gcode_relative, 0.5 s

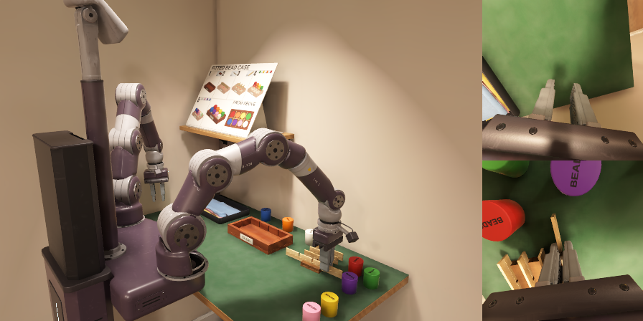R 488 -318 29, -1 0 -100, -100 -9 1, 9. L 287 393 102, 3 -3 -100, -86 51 -4, 27. Base. Camera -346 -913 613, 62 75 -24, 77 -64 0

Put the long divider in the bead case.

T1 G91 G1 X0.9 Y0.2 Z-0.7 A0.0 B0.0 C0.0 S0.0
